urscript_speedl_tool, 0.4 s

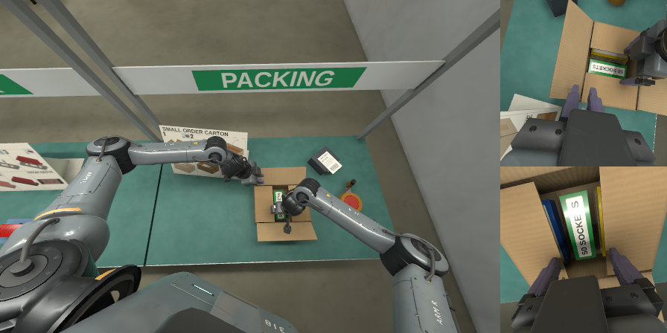R 156 815 91, 0 100 0, 100 0 3, 94. L 46 717 219, 52 85 2, 3 0 -100, 20. Base. Head 22 69. Camera 1727, 0 93 36, 100 0 0

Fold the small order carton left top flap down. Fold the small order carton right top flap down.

speedl(in_tool([0.000, 0.000, 0.000, 0.00, 0.00, 0.00]), a=5) # right
rq_move(0) # right
speedl(in_tool([-0.054, -0.209, 0.005, 0.00, -0.04, 0.00]), a=5) # left
rq_move(202) # left
set_base([0.000, 0.000, 0.000])
set_head([0.00, 0.00])
